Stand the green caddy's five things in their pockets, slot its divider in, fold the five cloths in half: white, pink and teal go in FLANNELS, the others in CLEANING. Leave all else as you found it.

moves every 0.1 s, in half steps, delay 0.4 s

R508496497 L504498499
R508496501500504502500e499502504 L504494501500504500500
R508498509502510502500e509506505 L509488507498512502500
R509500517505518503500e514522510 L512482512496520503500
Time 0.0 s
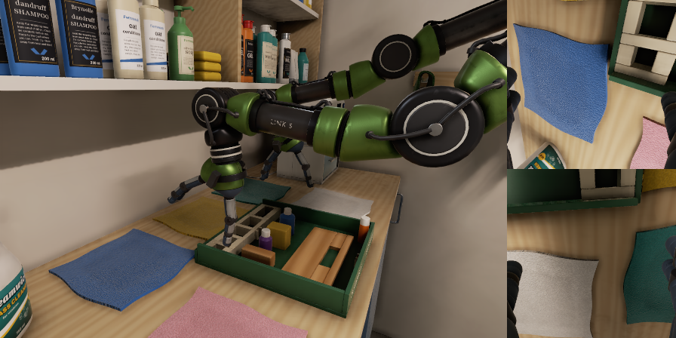C516 R527568467500600500411500545126t500425646i512574647m488574647e588481449 L474567396457588522578548460126t500575645i512426647m488426647e562511351

R508502525505524505500e516524512 L517476520494528503500
R509502531507530507500e521528515 L520474521493534505500
R512504535507534507500e525532514 L524474524491540506500
R514502534507536507500 L528480524491542506500
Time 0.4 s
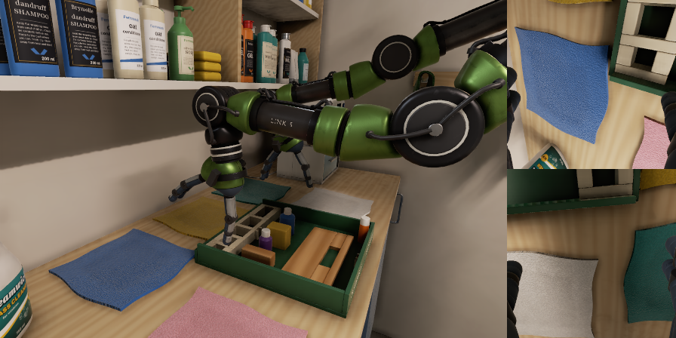C516 R527568469499600502414498551126t500425646i512574647m488574647e589483449 L475566397458588524575548454126t500575645i512426647m488426647e563511351

R516502534505536507500 L528482524488542504500
R516502534505536505500 L528486522488542504500
R516502536505538505500 L529488520488542504500
R516500534505538503500 L531492517488542502500
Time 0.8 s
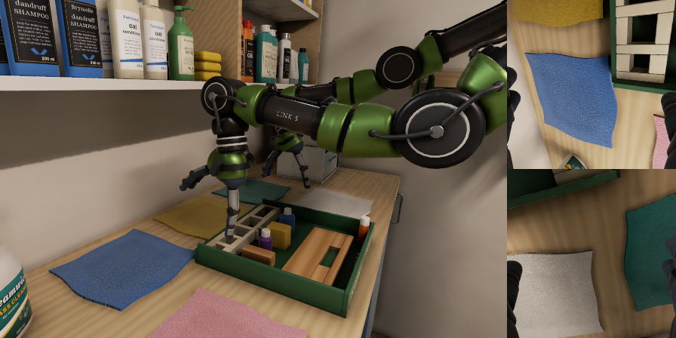C516 R527569475497600505424494565126t500425646i512574647m488574647e594490451 L479562401461588528563547438126t500575645i512426647m488426647e565512353

R517500532503538504500 L533496517488542500500
R519496531503538504500 L533496515488542500500
R523498529501538504500 L534498513488540500500
R525496528501538504500 L536498510486540500500
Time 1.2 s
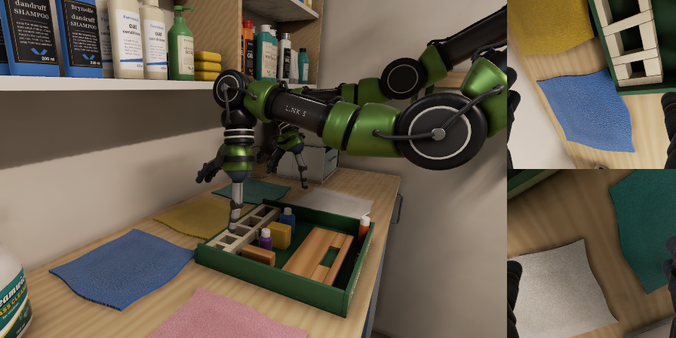C516 R529570481495599509440490579126t500425646i512574647m488574647e599495453 L483561404467589531545544422126t500575645i512426647m488426647e567513355

R526496526501536504500 L536496510486540500500
R526494526500536502500 L535496506484542499500
R528496524498538502500 L535498504484540499500
R530494522498538502500 L537500502483540497500
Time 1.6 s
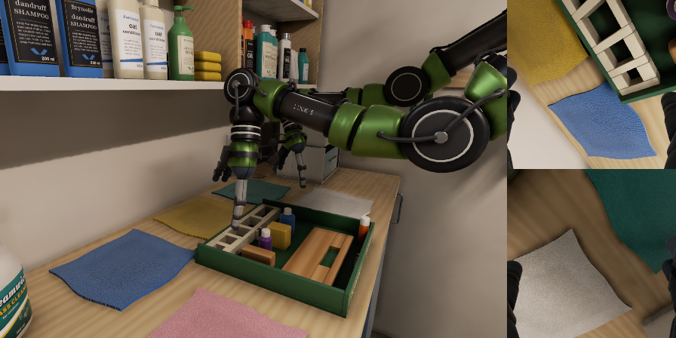C516 R532570486496599511459488591126t500425646i512574647m488574647e604500455 L489561407474591532524538411126t500575645i512426647m488426647e570514356

R533494519496538503500 L536502500483540497500
R535490517496538501500 L538502500481540497500
R537488514494538501500 L536500498481540497500
R538488512494538501500 L536500496479538497500
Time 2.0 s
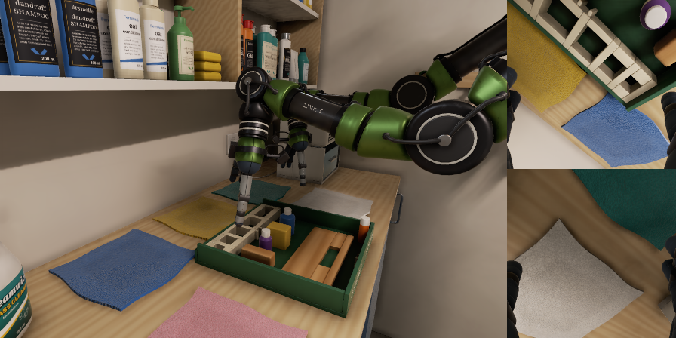C516 R537569491497599511483488598126t500425646i512574647m488574647e609505457 L496560408484595527499527404126t500575645i512426647m488426647e573515357

R538486510494536501500 L537500492479538495500
R540486508494536499500 L537502490479538495500
R541484504492536499500 L537500488479536493500
R541484502490536500500 L534498486479534493500
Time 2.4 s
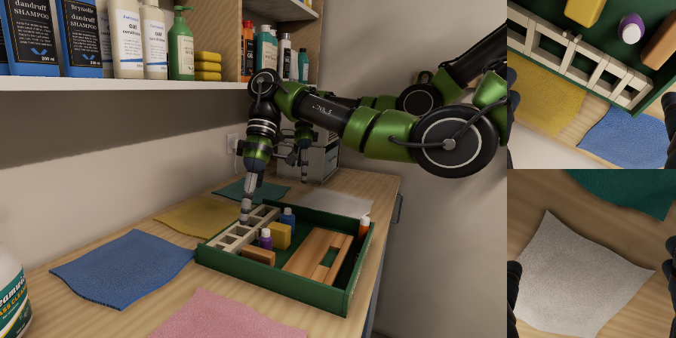C516 R543567494499600509505491600126t500425646i512574647m488574647e616510457 L502561408491598519477517404126t500575645i512426647m488426647e576517358

R538486500490532502500 L530498487479530493500
R532486499492526501500 L526500488483526495500
R526488498494520501500 L521500491487522496500
R518490497496514499500 L515498492491514497500
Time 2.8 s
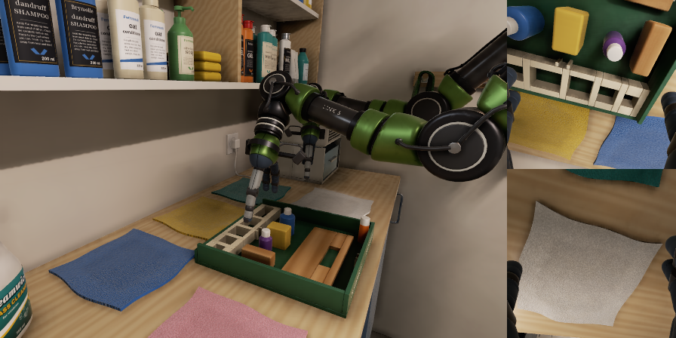C516 R549565495500600505523496597126t500425646i512574647m488574647e622515456 L507561406497599509460507409126t500575645i512426647m488426647e579518359

hold
hold
hold
R502498498
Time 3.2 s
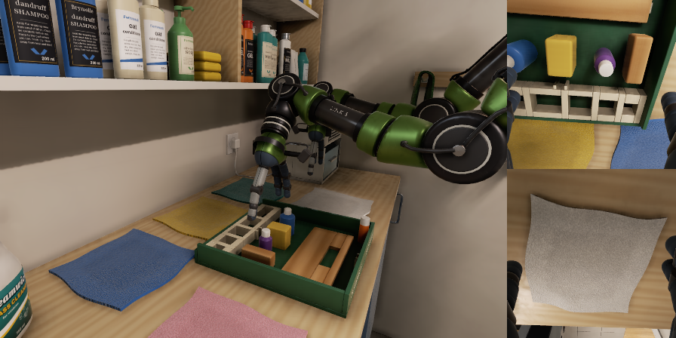C516 R554564495500600500536500593126t500425646i512574647m488574647e627518456 L511561404500600501448501415126t500575645i512426647m488426647e581519359

hold
hold
R503496495 L503498495
R503496495
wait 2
L502498498500502500500t500499500i500501500m500501500
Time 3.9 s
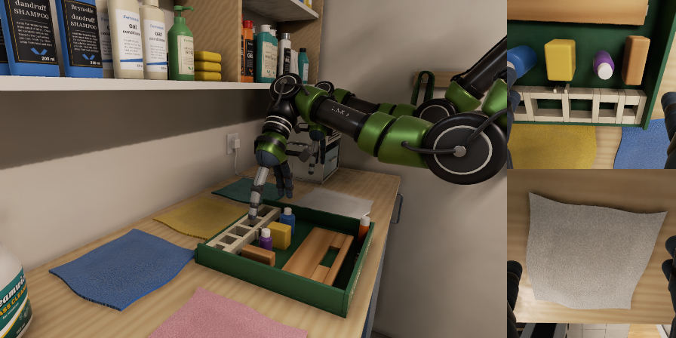C516 R554563495500600500537500593126t500425646i512574647m488574647e627518456 L511561404500600500447500415126t500575645i512426647m488426647e582519359

L502500498500508500500t500491500i500509500m500509500
L501500496500514500500t500488500i500512500m500512500
L499504494500522500500t500489500i500511500m500511500
L499504494500530500500t500489500i500511500m500511500
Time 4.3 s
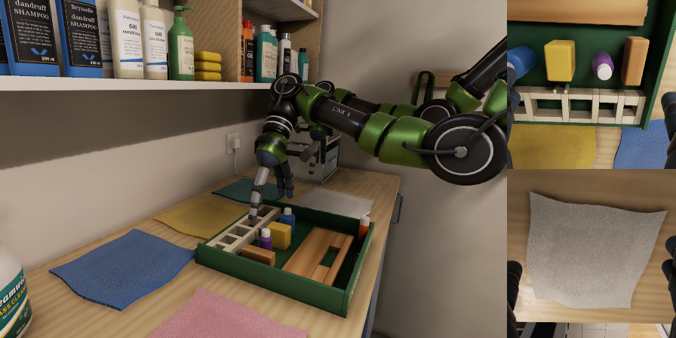C516 R555563494500600500537500593126t500425646i512574647m488574647e627518455 L511561404500600500447500415126t500574646i512427647m488427647e582519359

L499506494500536500500t500489500i500511500m500511500
L499506494500540502500t500489500i500511500m500511500
L499506494500540502500t500489500i500511500m500511500
L499506494500540500500t500489500i500511500m500511500
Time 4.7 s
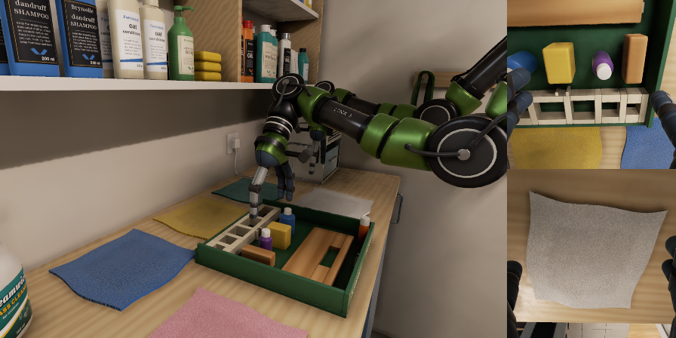C516 R555563494500600500537500593126t500425646i512574647m488574647e627518455 L511562403500600500436500423101t500560646i512442647m488442647e583521357

L499506494500542500500t500489500i500511500m500511500
L499508494500542500500t500489500i500511500m500511500
L499508494502542500500t500498500i500501500m500501500
L497506494502540502500t500490498i500508499m500508499
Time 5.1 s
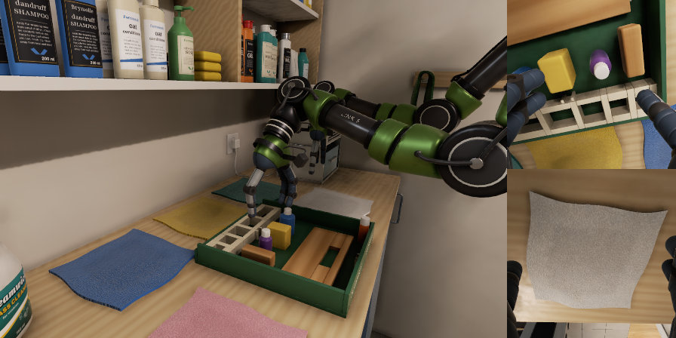C516 R555563494500600500537500593126t500425646i512574647m488574647e627518455 L511563403500600500420500440074t500546646i512455647m488455647e586523355

L499506492500540500500t500498500i500501500m500501500
L499506492500542502500t500489498i500509499m500509499
L499506494500542500500t500499500i500502500m500502500
L499508494500542500500t500493499i500505499m500505499
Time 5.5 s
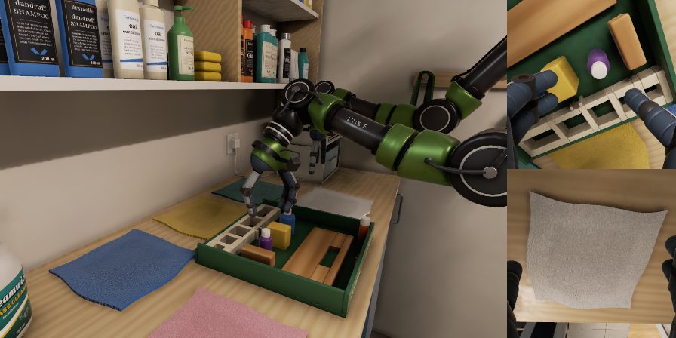C516 R555563494500600500537500593126t500425646i512574647m488574647e627518455 L510564402500600500409500459061t500539646i512461647m488461647e588525351

L497506494500540500500t500503501i500499500m500499500
L499508494502540500500
L499506494502542502500
L499506494502542502500
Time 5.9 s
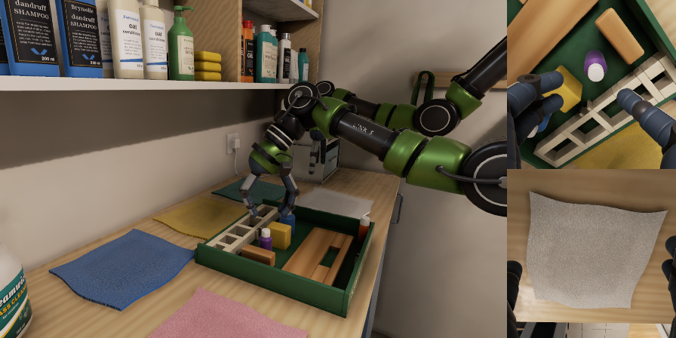C516 R555563494500600500537500593126t500425646i512574647m488574647e627518455 L510566402500600499401500485047t500531645i512467646m488467646e590527348

L499506494500538502500
L499504494500534500500
L499502496500526500500
L499502496500520500500
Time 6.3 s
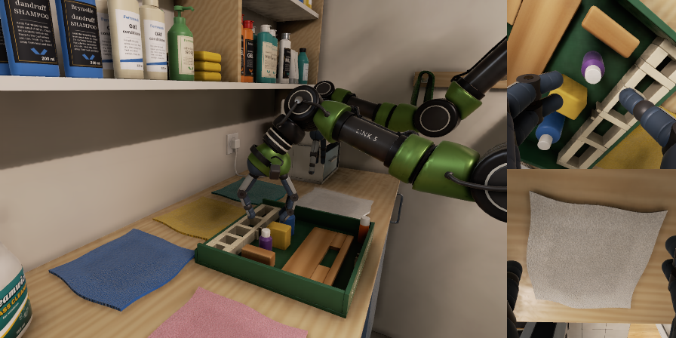C516 R554563494500600500537500593126t500425646i512574647m488574647e627518455 L509567401500600500400500509051t500535646i512466646m488466646e592528345

L500502498500512500500
hold
L502500498
hold
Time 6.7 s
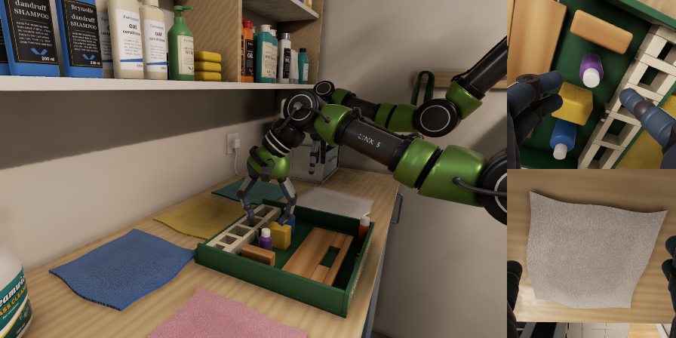C516 R554563494500600500537500593126t500425646i512574647m488574647e627518456 L509568401500600500403500524052t500535646i512466646m488466646e593529343

hold
L502508498
L502518498
L502534498
L502544498
L502552498
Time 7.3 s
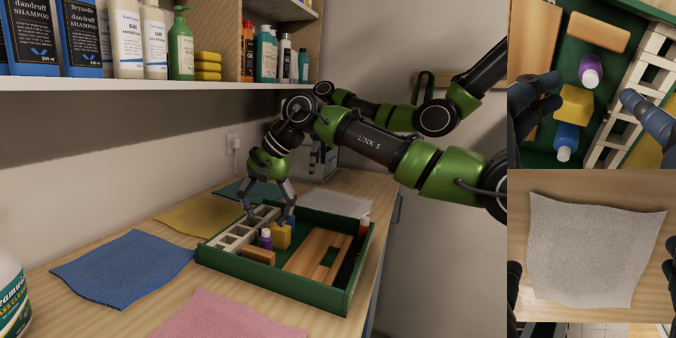C516 R555563494500600500537500593126t500425646i512574647m488574647e627518456 L509568400500600500403500526052t500535646i512466646m488466646e593529343

L502552498
L502542498502500500500
L502530498
L502516498
